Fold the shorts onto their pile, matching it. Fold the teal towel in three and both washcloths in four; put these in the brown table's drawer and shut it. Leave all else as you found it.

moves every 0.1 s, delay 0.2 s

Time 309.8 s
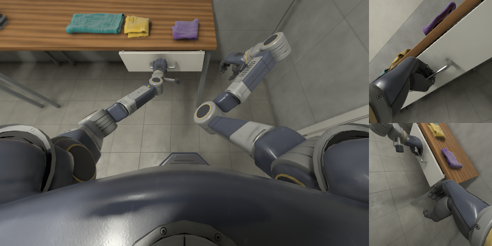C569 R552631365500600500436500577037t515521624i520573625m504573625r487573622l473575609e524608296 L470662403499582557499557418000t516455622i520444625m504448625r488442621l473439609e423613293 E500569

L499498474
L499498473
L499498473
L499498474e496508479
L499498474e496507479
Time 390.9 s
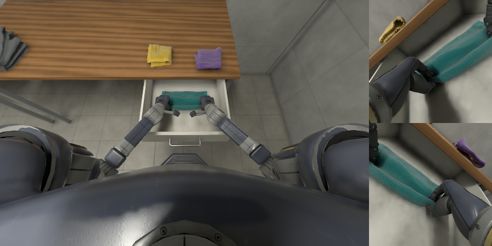C569 R527683351491597521493479597005t512537624i517557626m505558625r488551621l473552610e583626255 L475683352509597521492521403005t515465625i521445627m504446625r487454621l472451609e425629251 E500569

hold
hold
R502500501 L498499501
R502496501501500500500 L498495501501500500500
R502491501 L498491501502500500500
R501487501502500499500 L498487501502499500500
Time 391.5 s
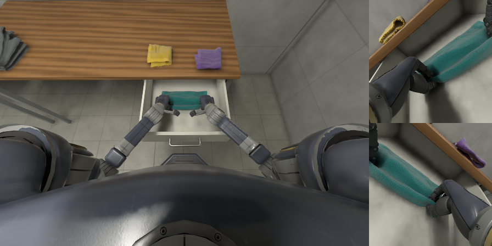C569 R527682351491597521493479597005t512537624i517557626m505558625r488551621l473552610e583626255 L475683352509598520493521403005t515465625i521445627m504446625r487454621l472451609e425629251 E500569

R501485502503500499500 L499485501502499500500t504465484i498523490
R501485502503501500500 L499485502503500500500
R501486502 L499486503
R500487503502500500500 L499486503502500500500
R500487504503500500500 L500488503503500500500t503464483
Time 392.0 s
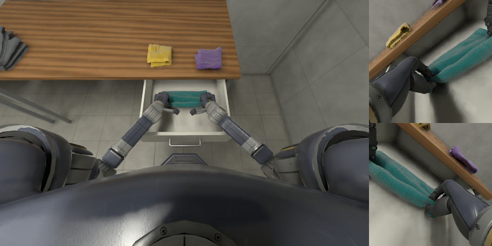C569 R527676352492597525493475597005t512537624i517557626m505558625r488551621l473552610e584625254 L475676353509597524493525403004t516465625i522446627m504446625r487455621l472451609e423628250 E500569

R501489503503500500500 L500490503
R500492503 L500492503502500500500
R500494502501500500500 L500494502
L499496501
hold
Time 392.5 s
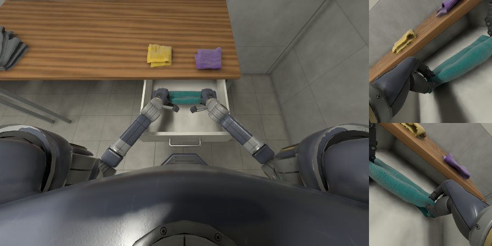C569 R527670354492596528493471596005t512538624i517557626m505558625r488551621l473552610e585625255 L475670355509596528493529404004t516465625i523446627m504445625r488455621l472451609e423628251 E500569

hold
hold
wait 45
R500496502501500500500 L500496501
R500492504 L500492503501500500500
R500488505502500500500 L500489505502500500500
